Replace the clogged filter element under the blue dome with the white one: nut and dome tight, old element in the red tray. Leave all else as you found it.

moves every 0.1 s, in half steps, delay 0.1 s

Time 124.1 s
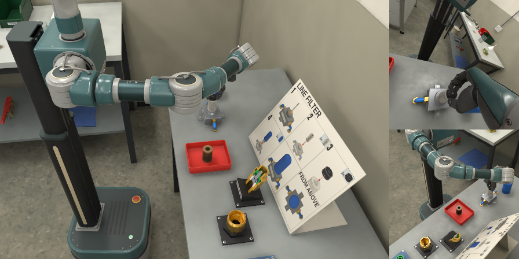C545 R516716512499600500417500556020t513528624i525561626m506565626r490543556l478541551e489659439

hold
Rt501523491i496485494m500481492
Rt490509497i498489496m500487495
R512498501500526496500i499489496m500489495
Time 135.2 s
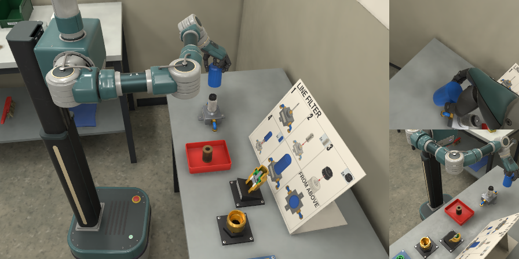C545 R519703543500600499599500516048t515515625i524579625m506578625r491541557l479540552e490656456

R488428420502420502500r499501499l500501499
R487454412502422502500
R489480412502428500500
R488498416500434500500r500502499l500501499
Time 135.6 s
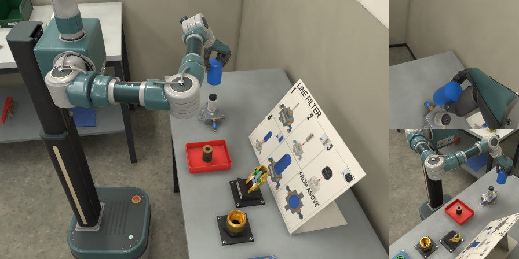C545 R517692526501600500576500565048t515515625i524579625m506578625r490541557l479541552e487654428

R490504423500442502500
R492504441500456502500
R494504461500470502500
R494502483500484500500
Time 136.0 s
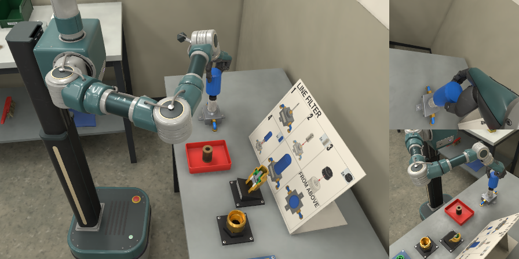C545 R516693513500600500551500586048t515515625i524579625m506578625r490543556l478542551e482658414

hold
hold
hold
hold
R498500502
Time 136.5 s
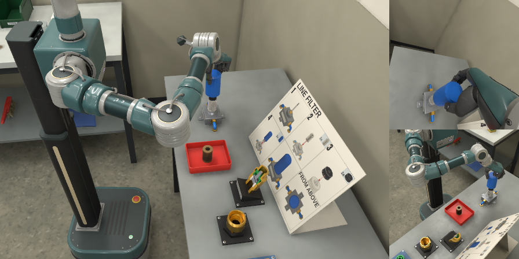C545 R516693512500600500549500587048t515515625i524579625m506578625r490543556l478542551e481658413

hold
R498500504
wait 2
R498500502
hold
R498504502
R500510502
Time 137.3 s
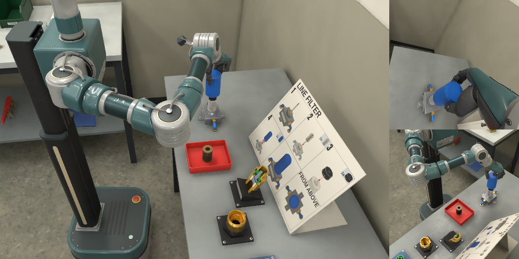C545 R516694512500600500549500587048t515515625i524579625m506578625r490543556l478542551e481658413

R500524502
R500542502
R498558502
R498564502
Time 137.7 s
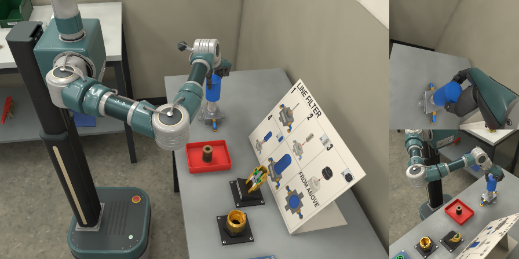C545 R516703512500600500549500587048t515515625i524579625m506578625r490543556l478542551e481663412

R498560502
R498552502
R498540502
R498530502
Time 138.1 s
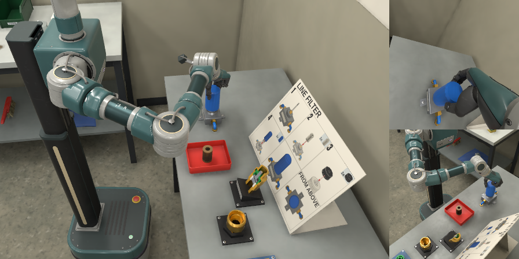C545 R516713512500600500549500587048t515515625i524579625m506578625r490543556l478542551e480668412

R498518502
R498512502
R498506502
hold
